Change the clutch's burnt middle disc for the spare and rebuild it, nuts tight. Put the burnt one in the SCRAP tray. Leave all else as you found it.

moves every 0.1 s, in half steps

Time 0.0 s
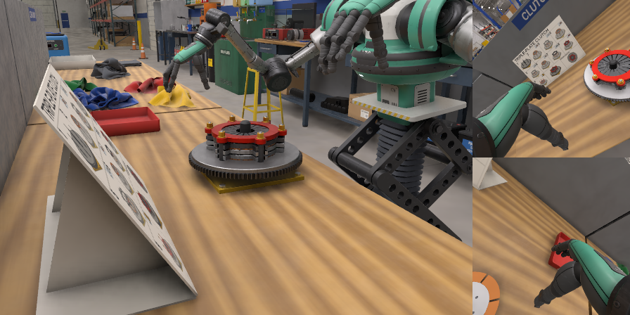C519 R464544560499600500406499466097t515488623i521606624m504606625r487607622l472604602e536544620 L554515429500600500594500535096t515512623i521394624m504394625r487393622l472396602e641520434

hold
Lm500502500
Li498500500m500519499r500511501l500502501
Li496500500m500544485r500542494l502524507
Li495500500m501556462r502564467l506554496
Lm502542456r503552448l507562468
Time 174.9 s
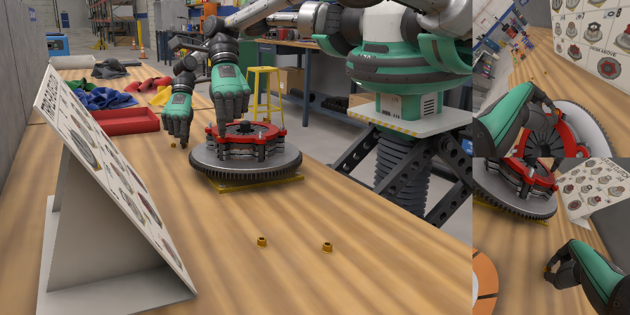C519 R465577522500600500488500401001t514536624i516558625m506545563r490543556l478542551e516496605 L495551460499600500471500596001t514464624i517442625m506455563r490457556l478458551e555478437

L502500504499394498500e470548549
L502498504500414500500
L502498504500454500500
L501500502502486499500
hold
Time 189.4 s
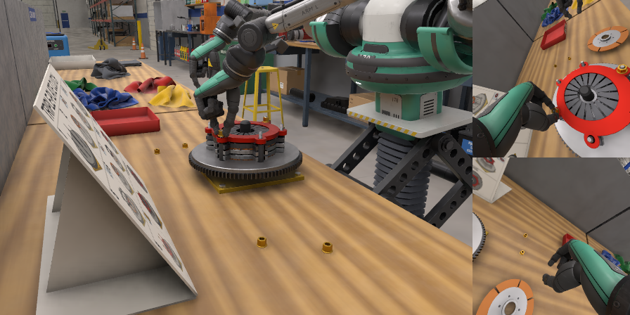C519 R479541543500600499403500477010t515529625i515564625m507544575r490540567l478539560e538496627 L495551459501600501582500443000t517463624i516440625m506456563r490458557l478458551e582474406

L501498497500434500500
L501498497500438500500e490408569
L503498496499438498500e492438555
L503498496499436498500e492482523
L501500497499432498500e486518496
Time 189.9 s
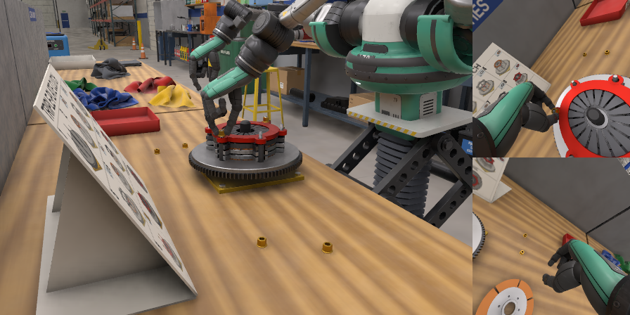C519 R479541543500600499403500477010t515529625i515564625m507544575r490540567l478539560e538496627 L495551459500600500600500498000t516463624i516441625m506455563r490458556l478458551e581458417

L501500497499422498500e474540489
L500500500499412498500e460550497
L498500501497404499500
L498500501497400499500
L498500501497396499500
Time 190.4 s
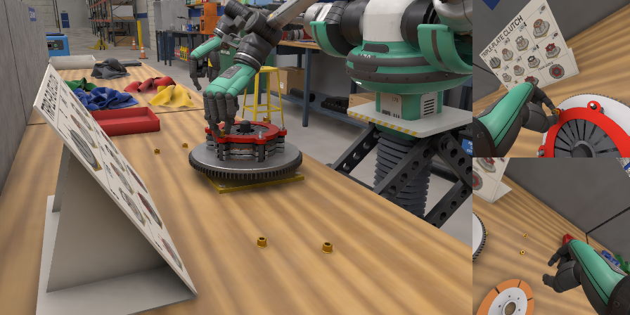C519 R479541542500600500403500477010t515529625i515564625m507544575r490540567l478539560e538496627 L495551460500600500568500573001t515465624i516442624m506455563r490458556l478458551e570467421

L496498502500394500500e441534558
L497498504500392500500e440560549
L499500503499392498500
L499500503499392498500t505484495i502511496r499499499e453542565
L500498504500390500500
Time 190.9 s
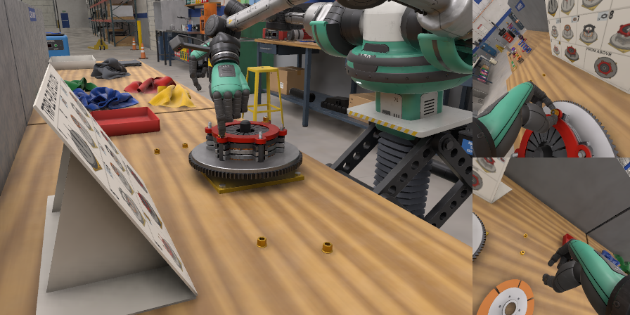C519 R479541542500600500403500477010t515529625i515564625m507544575r490540567l478539560e538495627 L495551460499600500476500597001t512464624i516442625m506455563r490457556l478458551e556478436

L502498504500390500500
L504498503502404499500t505486496i502513496e479538537
L503500501502444499500
L503498501
hold
